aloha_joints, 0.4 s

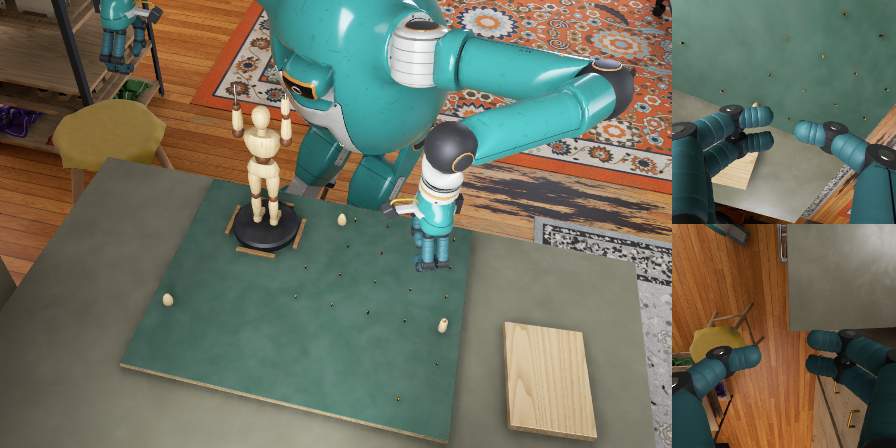R joints 139 81 -90 118 117 -90 34, 423 -198 256, 1 0 -100, 86 51 1, 35, tips 0 -27 129, 12 26 131, -12 25 131. L joints 125 127 -95 124 -76 89 -106, 333 460 176, 1 -1 -100, -62 -79 0, 16, tips 0 17 130, 12 -16 131, -12 -16 131. Torso joints 390. Base. Camera 940 777 990, -51 -42 -75, -68 73 5
[2.173, 2.225, -1.659, 2.165, -1.321, 1.547, -1.854, 0.13, 0.000, 0.017, 0.130, 0.012, -0.016, 0.131, -0.012, -0.016, 0.131, 2.426, 1.411, -1.563, 2.059, 2.037, -1.567, 0.599, 0.28, 0.000, -0.027, 0.129, 0.012, 0.026, 0.131, -0.012, 0.025, 0.131, 0.390, 0.000, 0.000, 0.000]

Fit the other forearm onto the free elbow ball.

[2.086, 2.244, -1.861, 2.049, -1.425, 1.335, -1.818, 0.13, 0.000, 0.017, 0.130, 0.012, -0.017, 0.131, -0.012, -0.016, 0.130, 2.428, 1.411, -1.562, 2.058, 2.038, -1.569, 0.600, 0.28, 0.000, -0.027, 0.129, 0.012, 0.025, 0.131, -0.012, 0.025, 0.131, 0.390, 0.000, 0.000, 0.000]
